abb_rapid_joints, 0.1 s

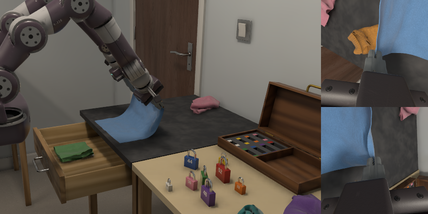R joints 1 35 11 100 105 21 160, 604 -123 944, 60 34 -72, 76 4 65, 2. L joints -10 39 2 97 -23 14 -59, 603 110 948, 50 0 -87, -87 0 -50, 2. Torso joints 676. Base. Camera -1 -1281 1363, 45 84 -31, 89 -46 2
T_ROB_R: MoveAbsJ [1.3,34.8,11.5,100.3,105.3,21.5,160.1], vmax, fine, tool0;
T_ROB_R: g_MoveTo 2.5;
T_ROB_L: MoveAbsJ [-10.4,38.6,2.0,97.2,-22.8,13.7,-58.8], vmax, fine, tool0;
T_ROB_L: g_MoveTo 1.9;
Set_torso [675.6];
Set_base [0.0,0.0,0.0];

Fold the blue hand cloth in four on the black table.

T_ROB_R: MoveAbsJ [1.4,34.7,11.8,100.0,106.1,21.6,159.3], vmax, fine, tool0;
T_ROB_R: g_MoveTo 5.3;
T_ROB_L: MoveAbsJ [-10.4,38.6,2.1,97.1,-23.3,13.4,-58.3], vmax, fine, tool0;
T_ROB_L: g_MoveTo 0.2;
Set_base [0.1,0.0,0.0];
